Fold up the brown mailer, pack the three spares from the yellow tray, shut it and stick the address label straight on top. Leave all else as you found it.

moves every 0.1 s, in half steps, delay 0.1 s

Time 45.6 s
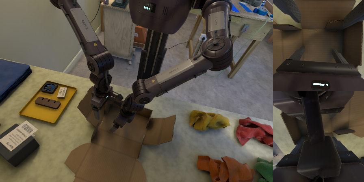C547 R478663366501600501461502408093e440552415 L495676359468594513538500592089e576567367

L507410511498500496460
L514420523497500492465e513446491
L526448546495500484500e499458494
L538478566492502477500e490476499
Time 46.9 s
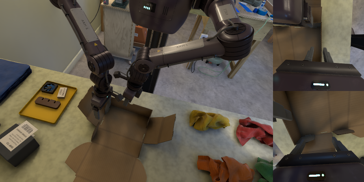C547 R478663366501600501462501408094e440552415 L505658378483598507538500592032e581553364

L462514541508478527497
L475530530506484519500
L493542509
L500548502500500502500
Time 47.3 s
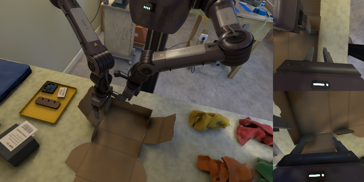C547 R478663366501600501462501408093e440552415 L500662384471595509528500596032e585560364

L500544500
L502526500
L500506502500500500471
hold
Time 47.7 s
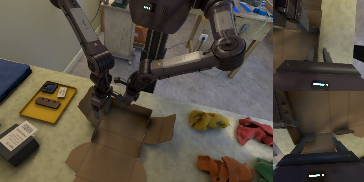C547 R478663366501600501462501408094e440552415 L500671384470595509528500596029e584565366

hold
hold
L502500502
L502506502e494498499
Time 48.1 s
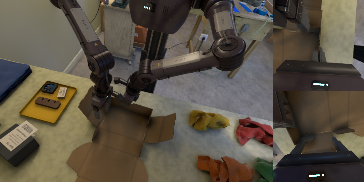C547 R478663367501600501462501408094e440552415 L500671384470595509528499596003e584565366

L502514502
hold
hold
R501484494498486502500 L502518502500498500500
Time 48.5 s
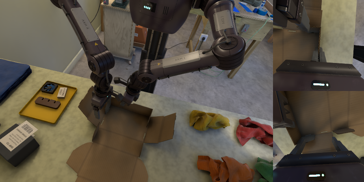C547 R478663367501600501462501408094e440552415 L500671384470595509528500596003e583565365

R502462482498474502500 L502520502
R494458451496482500500 L504522502500498500500
R485472424498494500500
R478488410
